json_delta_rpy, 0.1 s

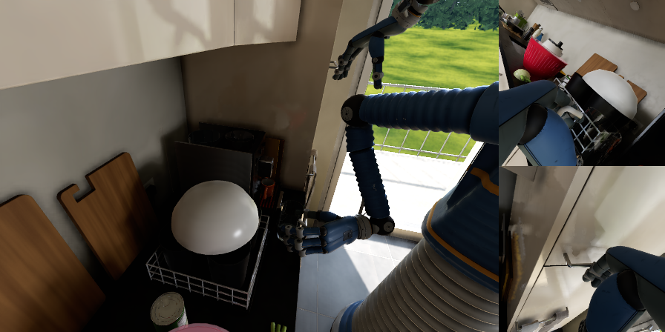R 594 94 539, 0 0 -100, 100 0 0, 154, tips 26 -17 196, 37 167 199, 7 168 200, -22 168 194. L 438 476 78, 86 43 -27, 41 -90 -13, 111, tips 26 -6 198, 37 -143 200, 7 -143 200, -22 -144 194. Camera 24 966 698, 71 -47 -53, -53 -85 4

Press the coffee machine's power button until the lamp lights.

{"left": {"position": {"x": 0.1, "y": 0.5, "z": 4.1}}}
